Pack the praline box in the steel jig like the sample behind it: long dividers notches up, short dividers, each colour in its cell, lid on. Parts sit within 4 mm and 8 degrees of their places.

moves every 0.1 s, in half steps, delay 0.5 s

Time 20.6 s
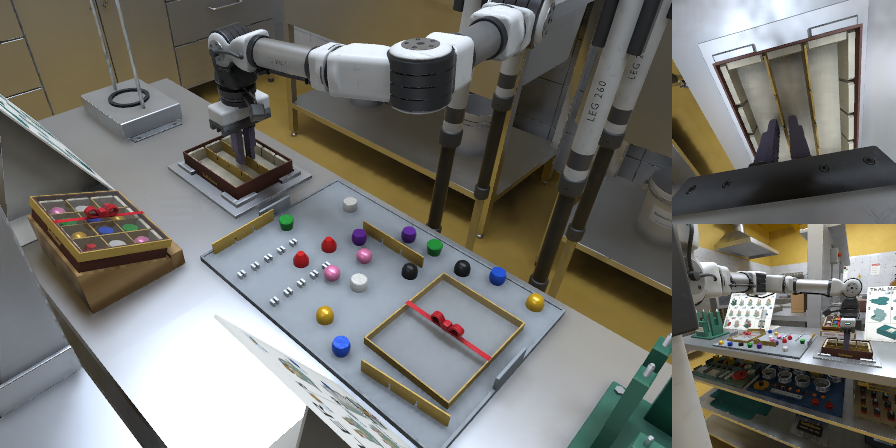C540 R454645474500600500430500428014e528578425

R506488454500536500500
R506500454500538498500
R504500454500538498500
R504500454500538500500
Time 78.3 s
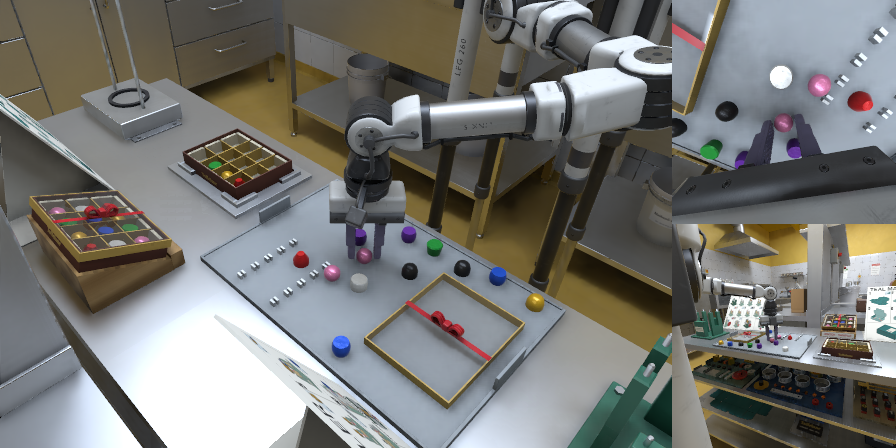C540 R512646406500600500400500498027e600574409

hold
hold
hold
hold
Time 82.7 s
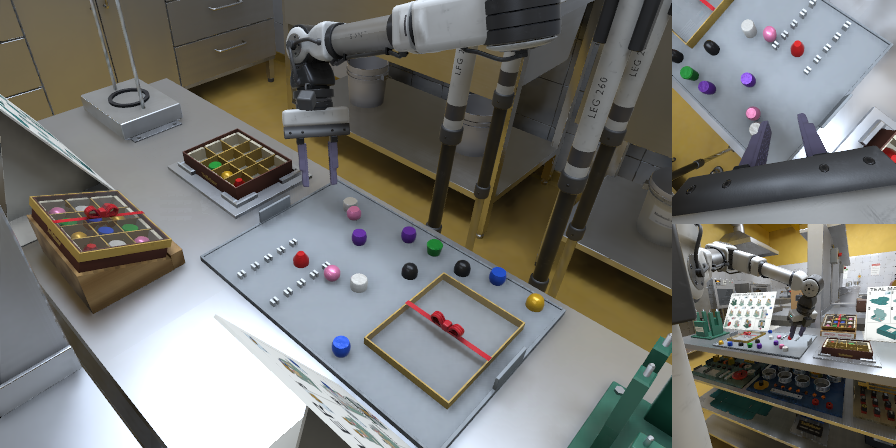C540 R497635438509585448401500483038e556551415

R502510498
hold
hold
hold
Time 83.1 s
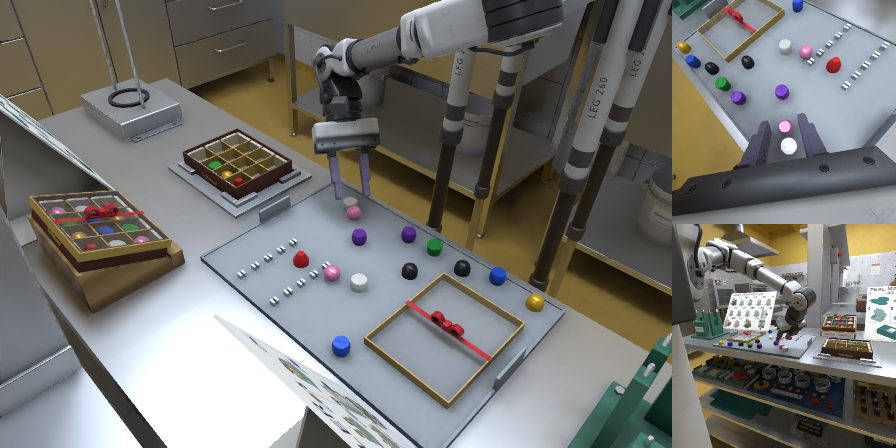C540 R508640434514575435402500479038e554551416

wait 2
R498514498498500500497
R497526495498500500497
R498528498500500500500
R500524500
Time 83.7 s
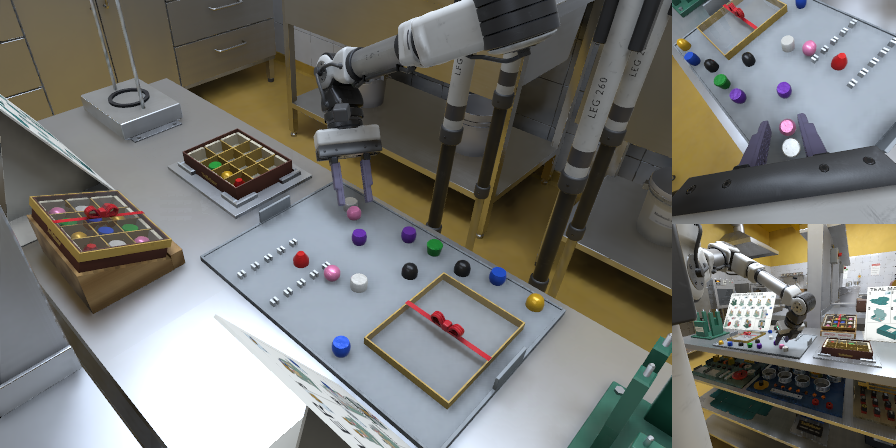C540 R508641434514575435402500479038e554552415

R500514500
hold
hold
R500500500500500500497
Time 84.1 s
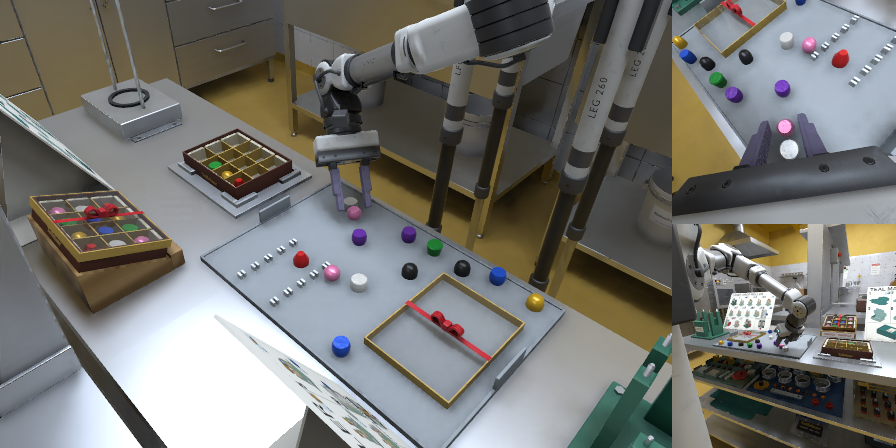C540 R508645433514574434402500479035e552555415

hold
R500500500500500500497
hold
R500500500500500500497
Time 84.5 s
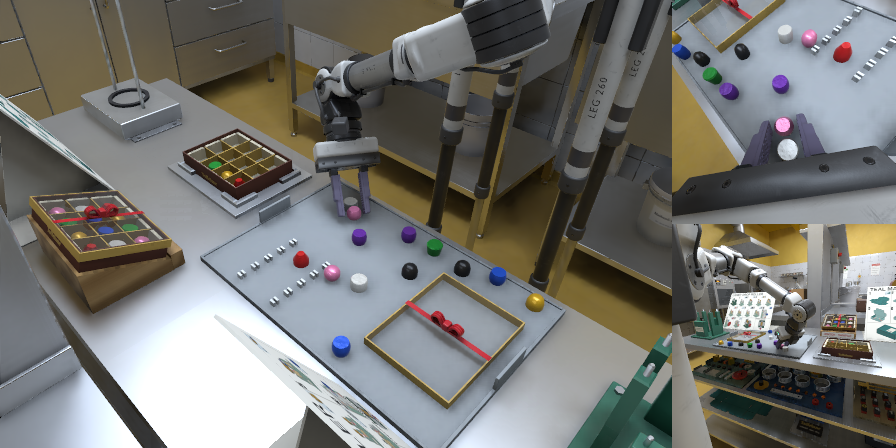C540 R508647433514574435402500479035e552556415

hold
R500500500500500500497
hold
R500500500500500500497
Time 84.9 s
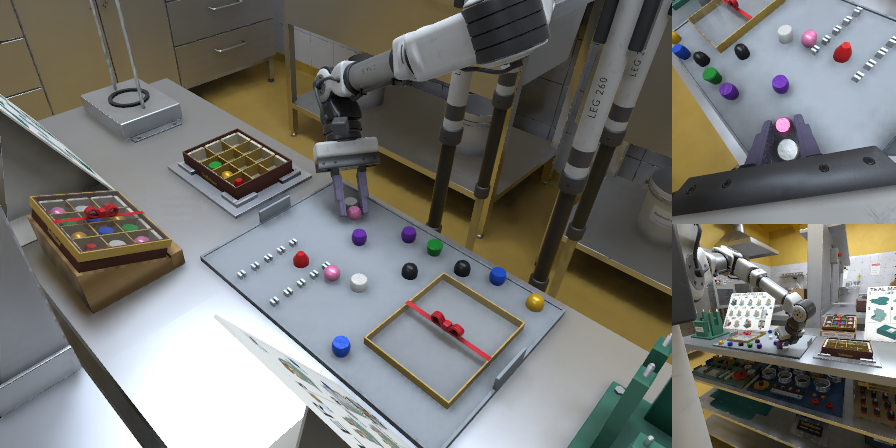C540 R508647433514574435402500479029e552556415

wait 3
R500498502508500501500
R500496502518500503500
R502496500525500506500
R502496500533500508500
R500496502537500506500
R500498500537500508500
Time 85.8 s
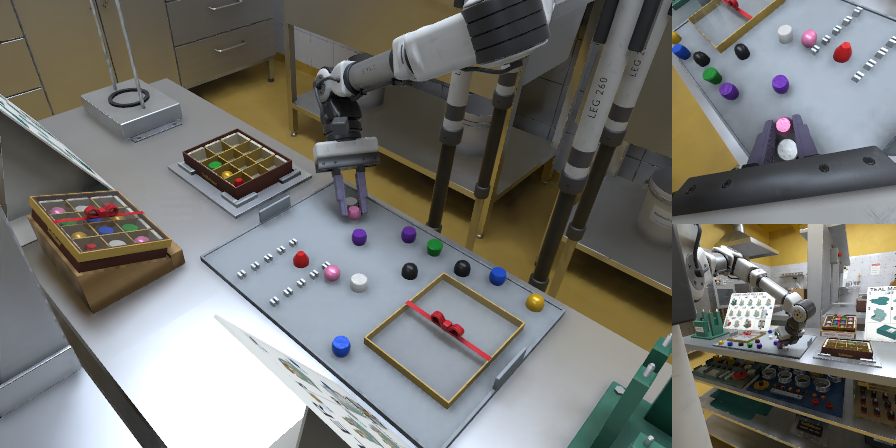C540 R508647433514575435402500479025e553556415

R500500502537500508500
R500498502537500508500
R500498502537500508500
R500498500537500508500
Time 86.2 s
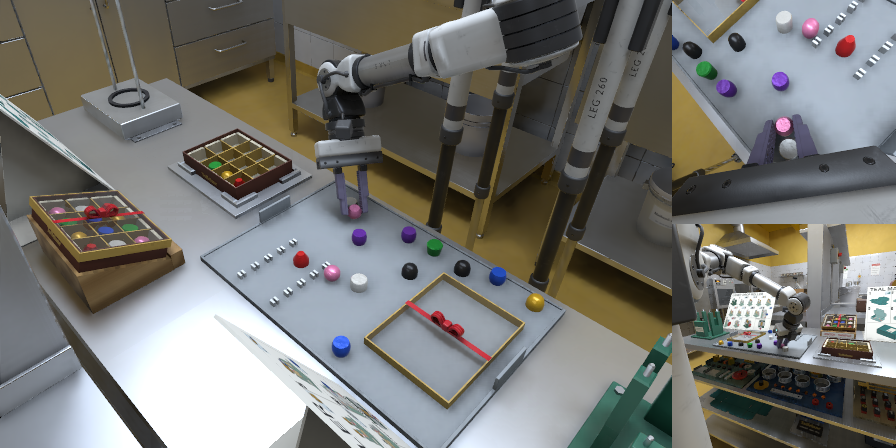C540 R508646433511587451402500479025e567555411

R500500500537500508500
R500500502537500506500
R500500502537500506500
R500500502537500508500
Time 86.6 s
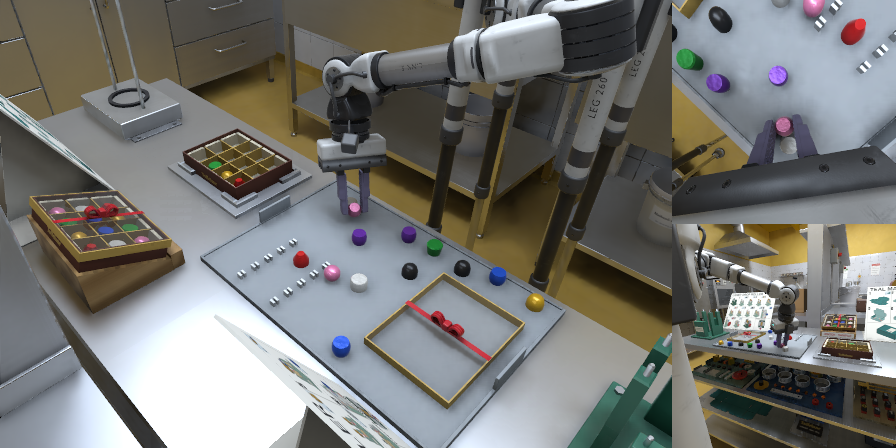C540 R508645434505597476402500479025e582558409

R500500502537500508500
R500500502535500508500
R500502502535500508500
R500502502537500508500
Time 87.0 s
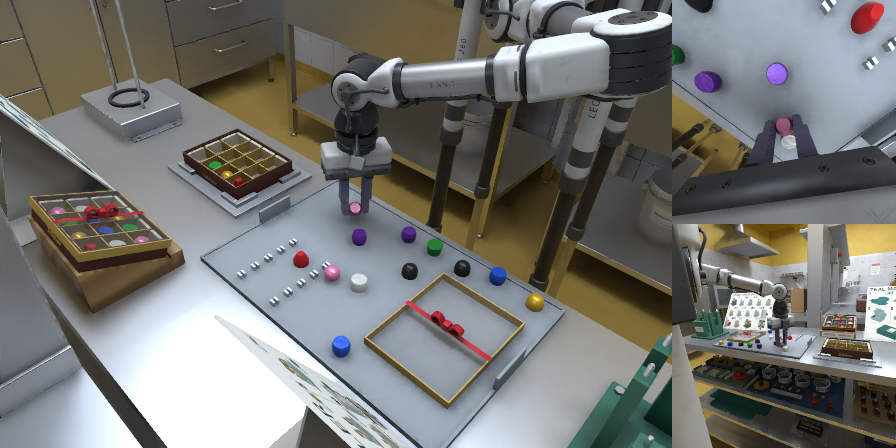C540 R508645434500600503402500479025e593566408

R502502500537500508500
R502502500537500506500
R500504502537500506500
R499504504537500508500
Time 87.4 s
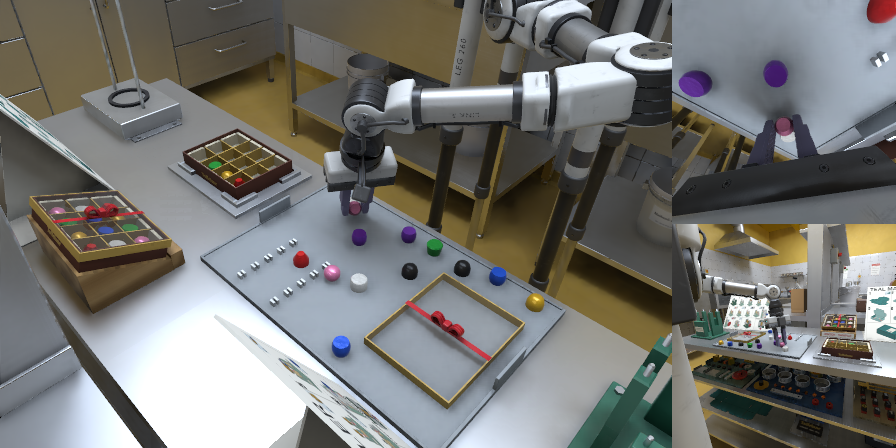C540 R508645434494596529402500479025e601577409

R500504502537500508500
R500504500535500506500
R500506502530500505500
R500506502522500504511
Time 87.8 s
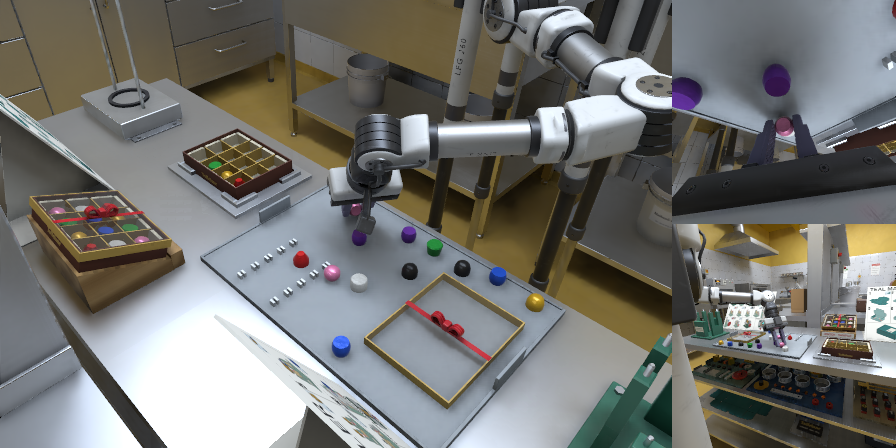C540 R508646435488584554402500479025e604589410

R500502500512500502500
R500500500
hold
hold
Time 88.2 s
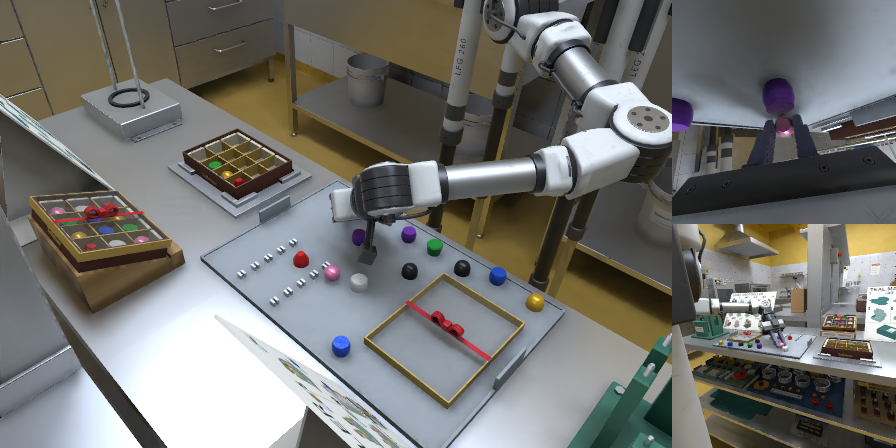C540 R508647435484566573402500479025e605599412

hold
hold
hold
R500498502492500499500
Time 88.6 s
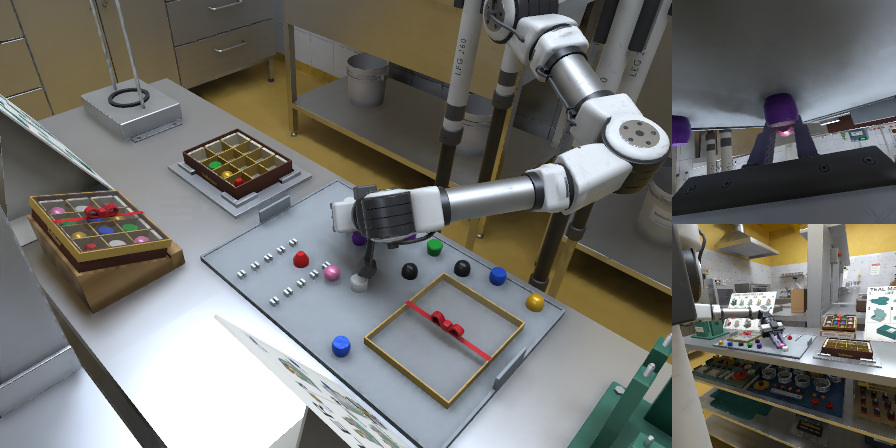C540 R508647435483560578402500479036e604602413

R500494502484500497500
R500492502474500496500
R500496500467500492500
R500498500463500492500
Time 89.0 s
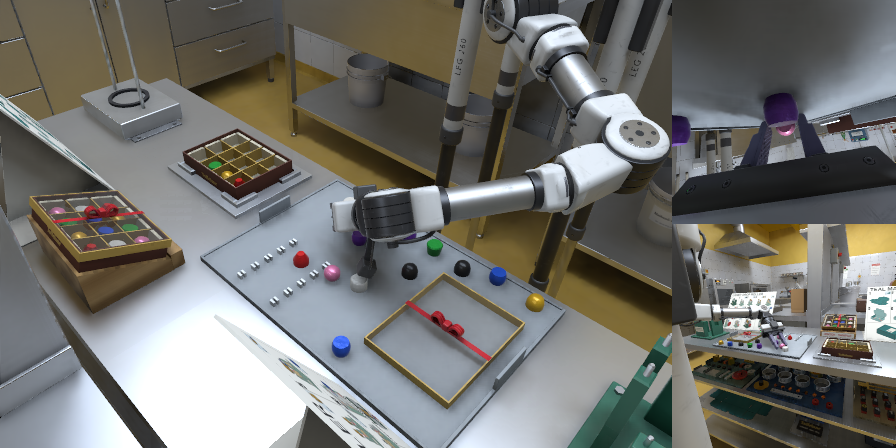C540 R508647435483560578402500479036e604602413

R500498500463500494500
R500498500463500494500
R500498498463500492500
R498498500465500492500
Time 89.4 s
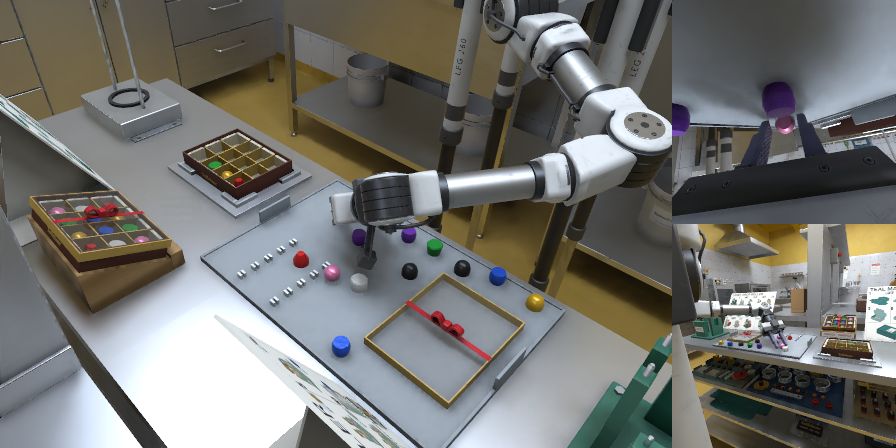C540 R508646435485571569402500479036e605594411

R498498500465500492500
R500500500463500492500
R500500498463500494500
R500500498463500494500
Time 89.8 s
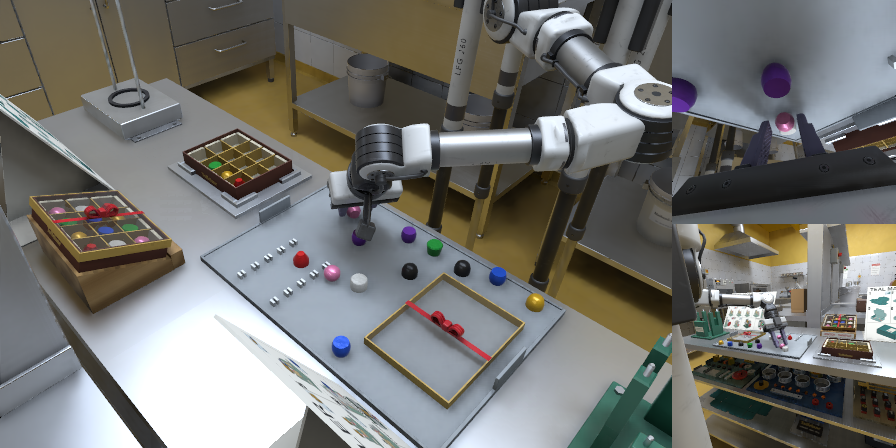C540 R508646435489588547402500479036e603582409

R500500500463500492500
R500500500463500492500
R500500500463500492500
R500500498463500492500
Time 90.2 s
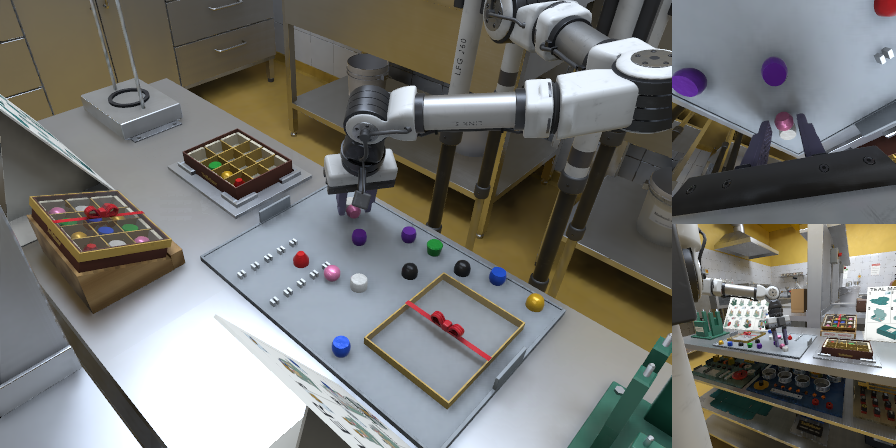C540 R508646435495597523402500479036e597571408

R498502498463500492500
R498502500465500492500
R500502500465500492500
R500502500463500492500
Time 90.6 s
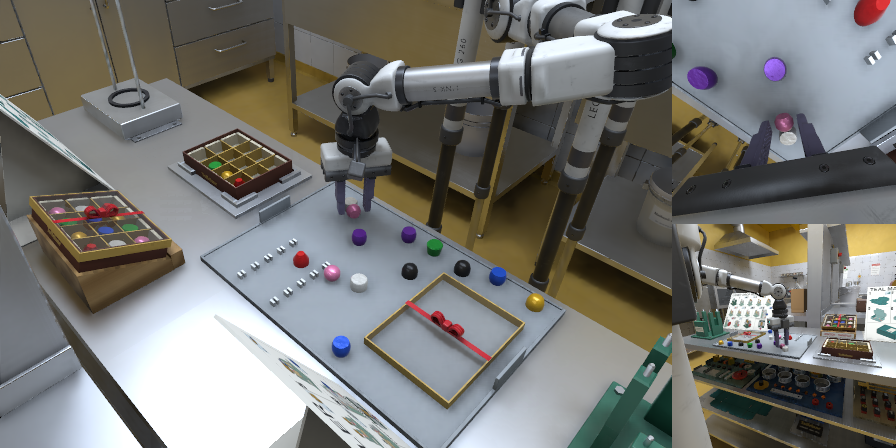C540 R508646435501600496402500479036e587560409

R500502500463500492500
R498502500463500492500
R500502498465500494500
R500504500468500495500
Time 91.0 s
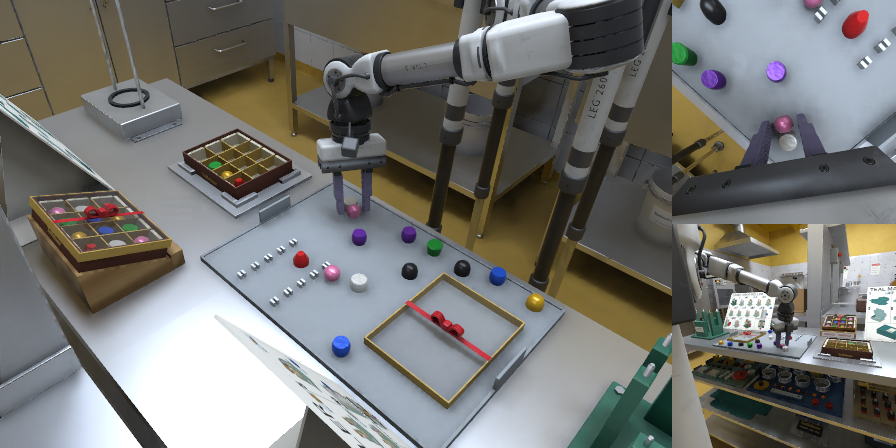C540 R507646435507595470402500479036e573554411

R500504500477500494500
R498502500487500496500
R500500500496500499500
hold
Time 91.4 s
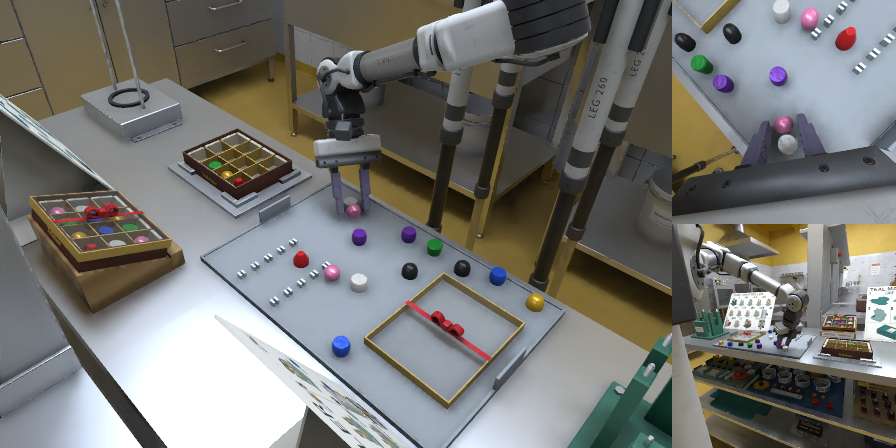C540 R507646435512583446402500479036e556552415

R500500500500500500497
hold
hold
R500500500502500500497
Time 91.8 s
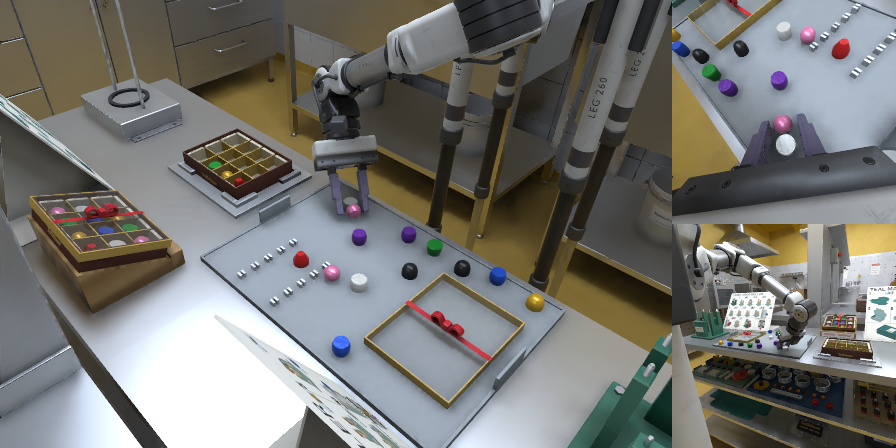C540 R507647435514574434402500479036e549554417

hold
R500500500500500500497
hold
R500500500500500500497
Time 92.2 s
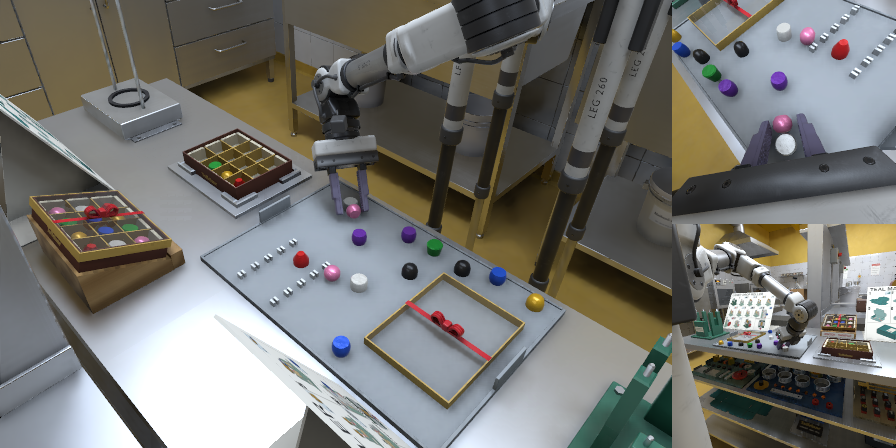C540 R507647435514574434402500479033e548554417

hold
R500500500500500500497
hold
hold
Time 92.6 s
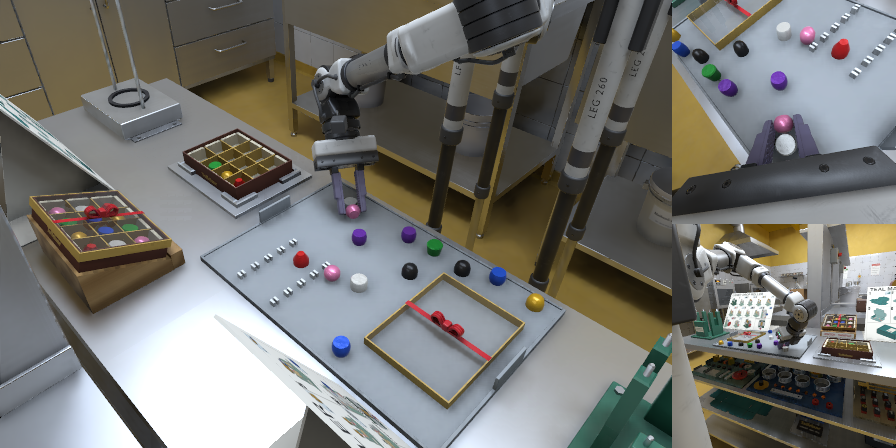C540 R507647435514574435402500479027e549553417

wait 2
R502498500508500501500
R502498500516500503500
R500496498524500504500
R500496500529500507500
R500496500533500508500
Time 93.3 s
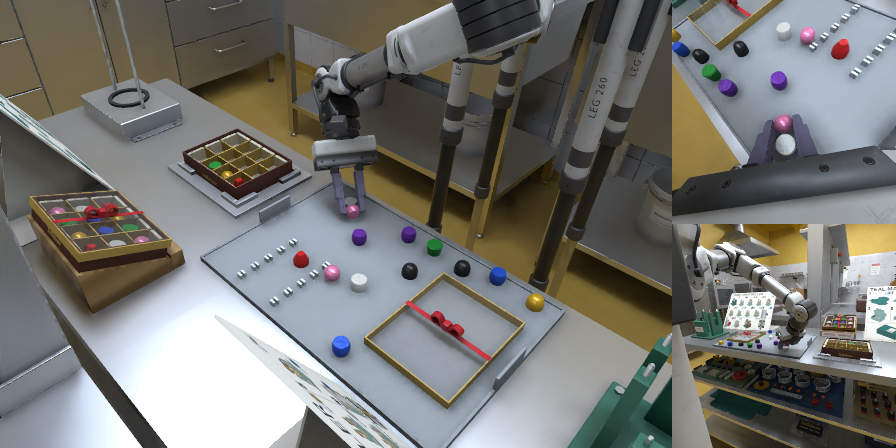C540 R507647435514574435402500479025e549553417

R500498500535500508500
R500498500535500508500
R500498500535500508500
R500498500534500506500
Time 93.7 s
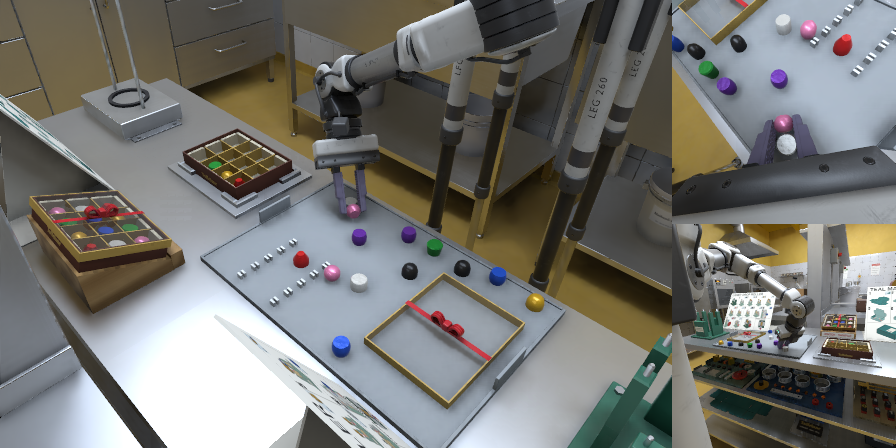C540 R507646435512582445402500479025e559552414

R500500500534500506500
R500500500535500508500
R500500500535500508500
R500500500533500508500
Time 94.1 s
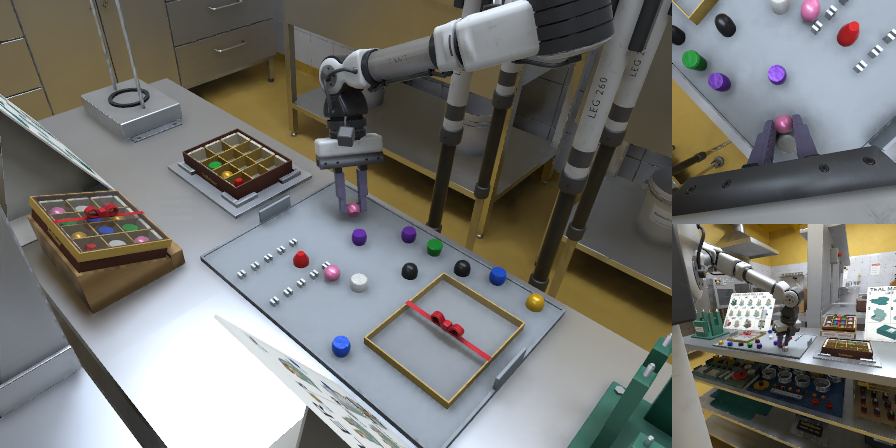C540 R507646435507594467402500479025e575553411

R500500500533500508500
R500500500535500508500
R500500500535500508500
R500502500534500506500
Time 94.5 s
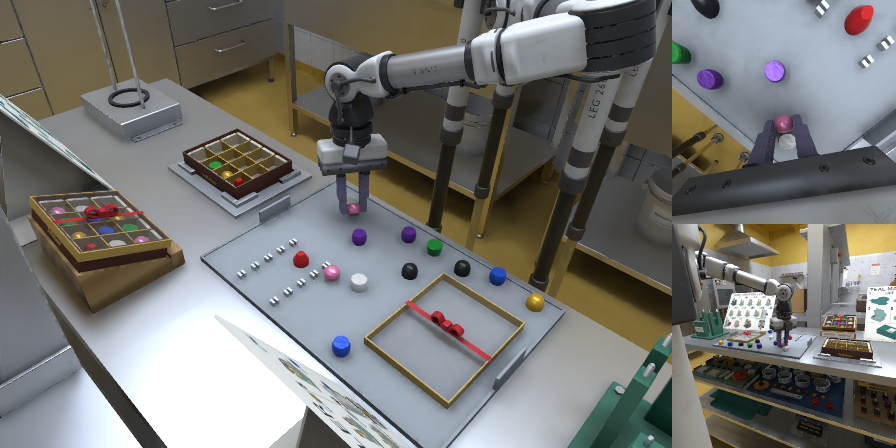C540 R507646435502600491402500479025e587559409

R500502500534500506500
R500502500533500508500
R500504500535500508500
R502504500535500506500
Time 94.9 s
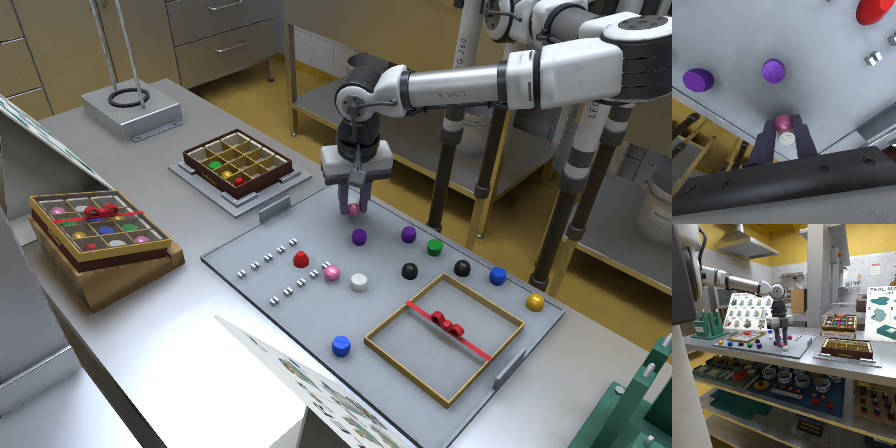C540 R507645435496599516402499479025e597568409

R500504500534500506500
R500504500533500508500
R500504500533500508500
R500504500528500505500
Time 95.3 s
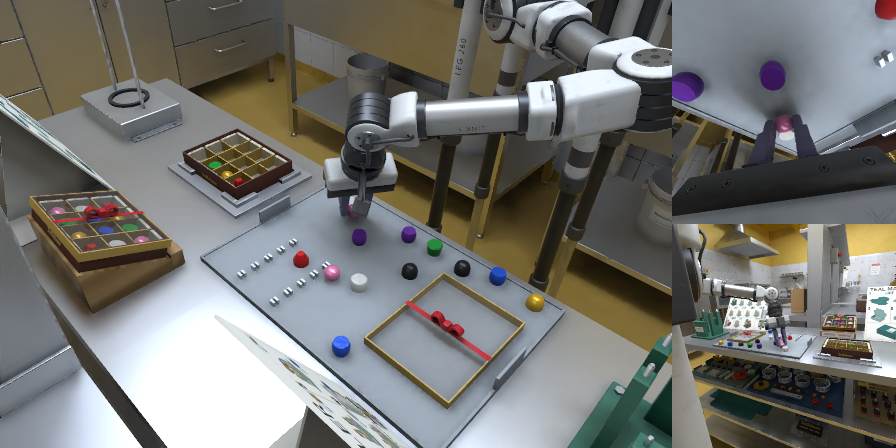C540 R507646435491591539402499479025e602579409

R500504500520500503512
R500504500512500502500
hold
hold
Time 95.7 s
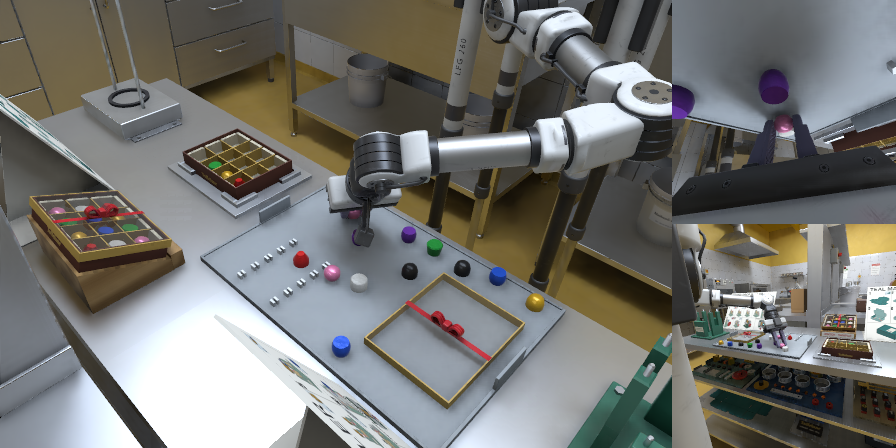C540 R508647435486578561402500479025e604591410

R500500500496500499500
R500496502484502497500
R502492502470506495500
R502490502465510494500
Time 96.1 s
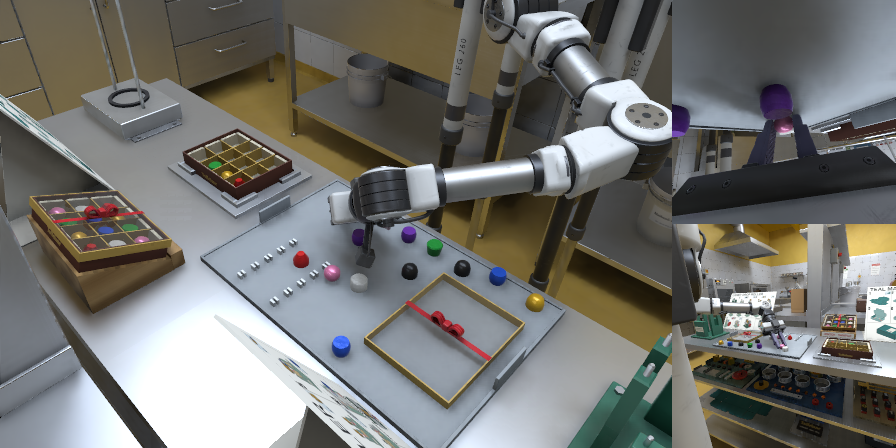C540 R508647435485569571402500479034e604595411

R500490500465510494500
R500490498465508494500
R500490498464508496500
R500488500462508496500
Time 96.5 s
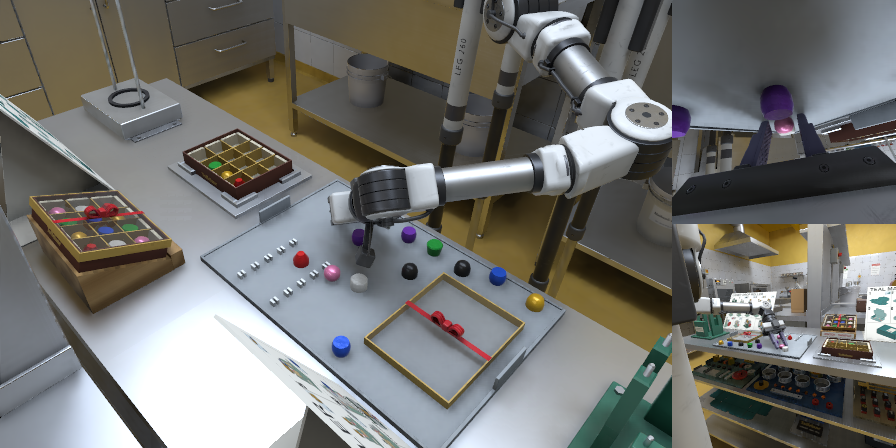C540 R508647435486574566402500480037e603590410

R500488500462508496500
R500488498464510498500
R500488498464510498500
R500488498464508498500
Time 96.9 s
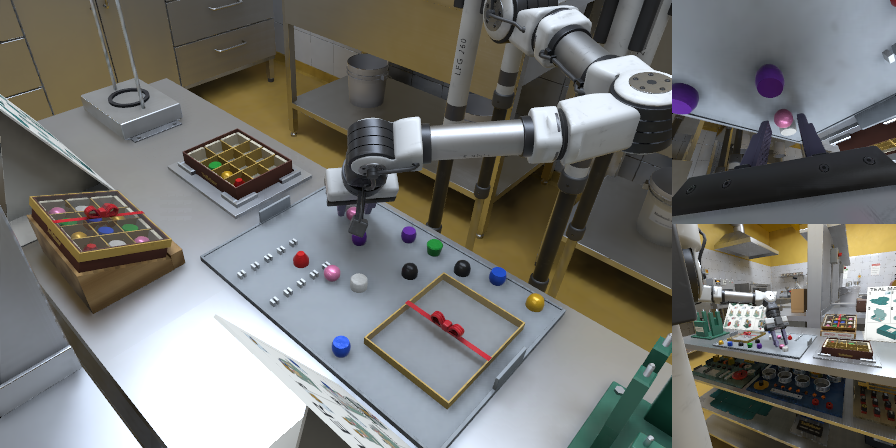C540 R508645435494589545401500486037e600578409

R498488498466508498500
R500492498478506498500
R500496500
hold
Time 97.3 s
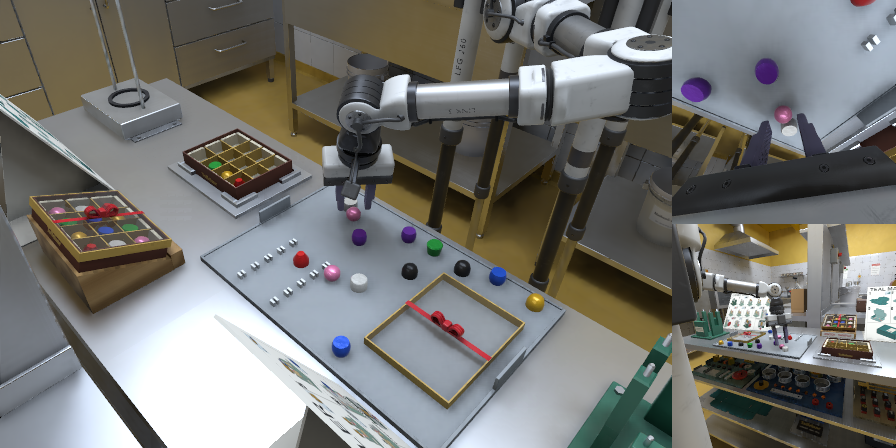C540 R508642434498598519400500493037e595566409

hold
hold
hold
hold
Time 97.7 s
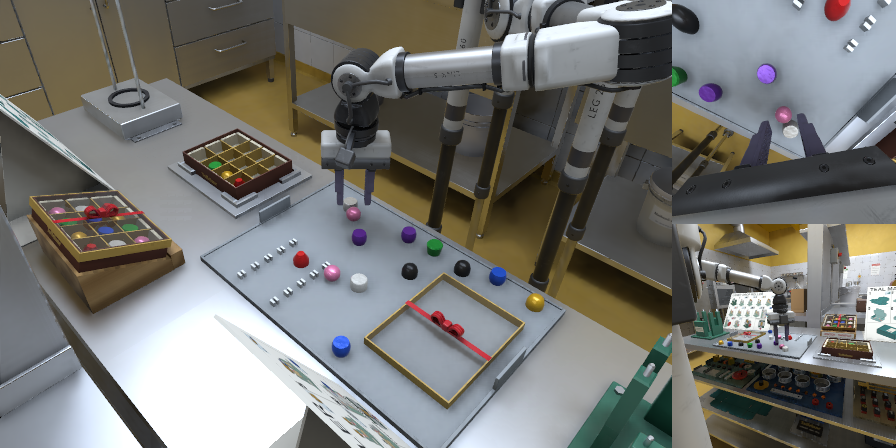C540 R508640434500600500400500498037e591559409

R500512498500500500497
R501526496
R500530498
R498526500
R500516500
hold
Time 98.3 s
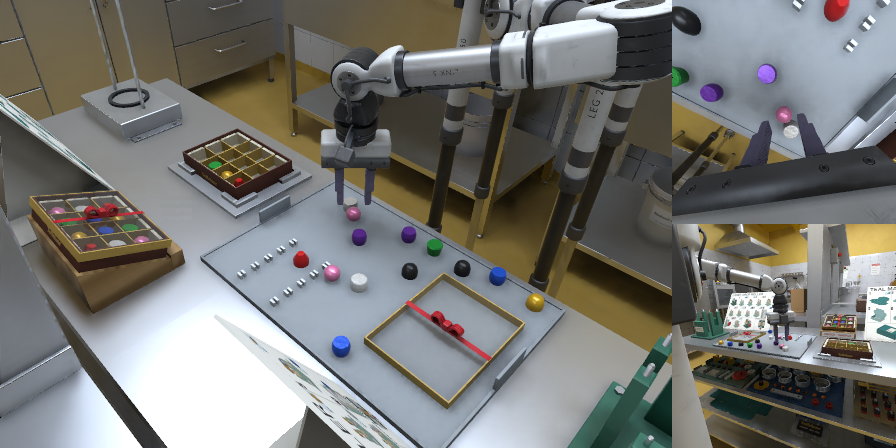C540 R508640434500600500400500498037e591560409

hold
R500500500500500500497
hold
R500500500500500500497
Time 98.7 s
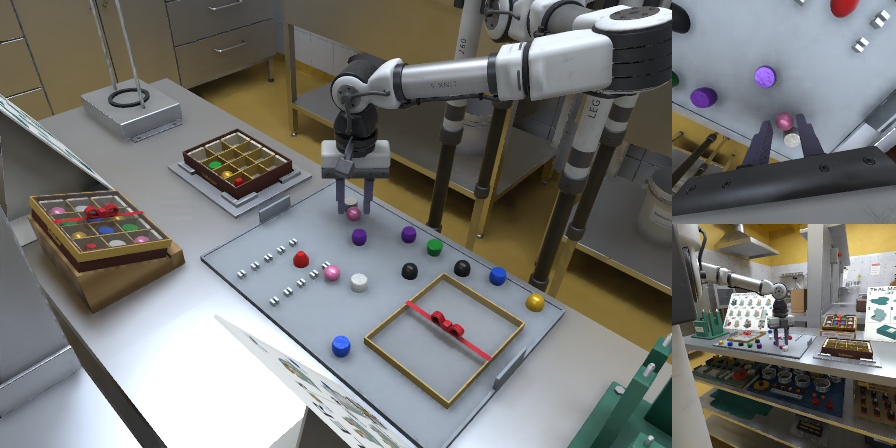C540 R508646434500600500400500498034e590562409

hold
R500500500500500500497
hold
R500500500500500500497
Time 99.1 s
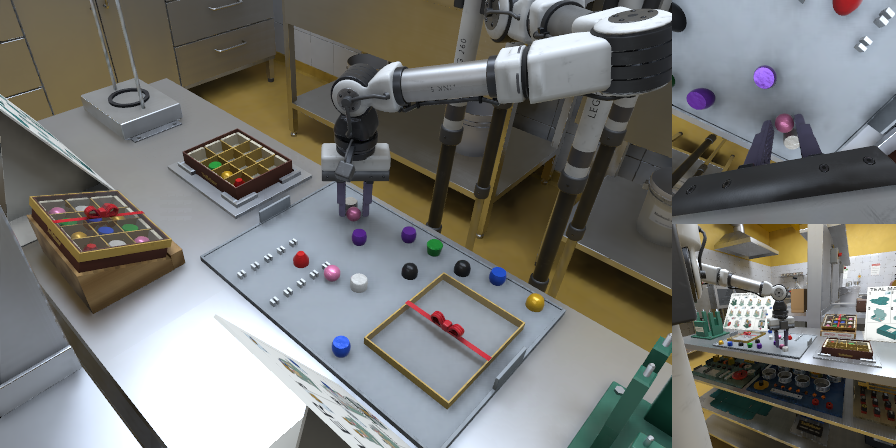C540 R508647434500600500400500498031e590562409

hold
hold
hold
R500480500
